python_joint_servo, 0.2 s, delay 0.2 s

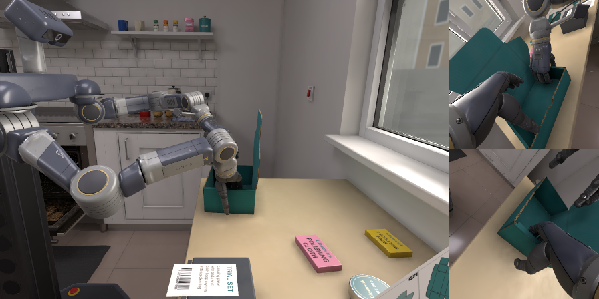R joints 22 71 -57 53 80 -82 -67, 623 -119 845, 13 -11 -98, 6 99 -10, 44, tips 15 18 124, 21 77 125, 5 77 125, -13 77 121, -27 79 109. L joints 32 95 -86 83 87 -48 10, 596 31 958, 13 -12 -99, -71 68 -17, 96, tips 15 12 123, 21 -106 124, 4 -107 125, -13 -107 121, -28 -101 104. Torso joints 474. Base. Camera 592 -871 1231, 3 96 -26, 100 -3 1
right.servo_j([0.381, 1.246, -0.998, 0.918, 1.391, -1.437, -1.172])
right.gripper.move(0.044)
right.move_thumb(0.015, 0.018, 0.124)
right.move_index(0.021, 0.077, 0.125)
right.move_middle(0.005, 0.077, 0.125)
right.move_ring(-0.013, 0.077, 0.121)
right.move_little(-0.027, 0.079, 0.109)
left.servo_j([0.565, 1.661, -1.495, 1.446, 1.521, -0.844, 0.169])
left.gripper.move(0.096)
left.move_thumb(0.015, 0.012, 0.123)
left.move_index(0.021, -0.106, 0.124)
left.move_middle(0.004, -0.107, 0.125)
left.move_ring(-0.013, -0.107, 0.121)
left.move_little(-0.028, -0.101, 0.104)
torso.move(0.474)
base.move(0.000, 0.000, 0.000)

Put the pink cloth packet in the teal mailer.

right.servo_j([0.388, 1.244, -0.997, 0.930, 1.390, -1.440, -1.167])
right.gripper.move(0.045)
right.move_index(0.021, 0.076, 0.125)
right.move_middle(0.005, 0.078, 0.125)
right.move_little(-0.027, 0.080, 0.109)
left.servo_j([0.566, 1.661, -1.496, 1.447, 1.519, -0.843, 0.170])
left.move_little(-0.028, -0.105, 0.102)
